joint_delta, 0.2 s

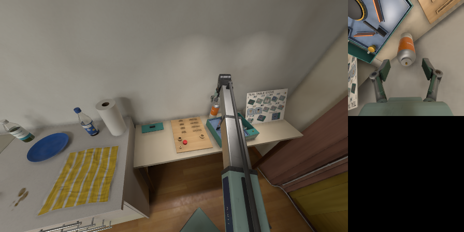R joints -38 99 215 215 -4 -88 19, 788 554 201, 19 6 -98, -31 95 0, 77. Torso joints 596. Base. Camera 10 230 789, 48 53 -70, 74 -67 0

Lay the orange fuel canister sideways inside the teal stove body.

R501489499499502518472500 B500500500
